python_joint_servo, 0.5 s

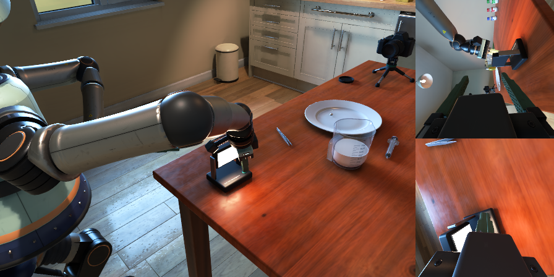R joints -63 134 40 90 -69 40 -119, 547 -279 39, 32 19 -93, -45 -83 -32, 0. L joints 85 9 -118 121 -25 -75 22, 408 -134 148, 74 -67 -1, 0 1 -100, 78. Torso joints 218. Camera 4 -794 614, 53 66 -53, 76 -65 -5
right.servo_j([-1.096, 2.337, 0.696, 1.575, -1.201, 0.702, -2.084])
right.gripper.move(0.000)
left.servo_j([1.492, 0.160, -2.063, 2.114, -0.441, -1.317, 0.391])
left.gripper.move(0.078)
torso.move(0.218)

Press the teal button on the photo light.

right.servo_j([-1.089, 2.333, 0.695, 1.579, -1.198, 0.708, -2.087])
left.servo_j([1.503, 0.175, -2.054, 2.142, -0.433, -1.325, 0.380])
